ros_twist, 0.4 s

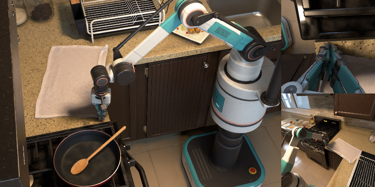R 759 49 947, 3 0 -100, 96 -28 3, 4. Camera 892 1272 2446, -17 -65 -74, -97 25 1

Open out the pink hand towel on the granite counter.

twist: {linear: {x: -0.007, y: 0.001, z: -0.002}, angular: {x: 0.01, y: 0.02, z: -0.01}}
gripper: {position: 0.002}
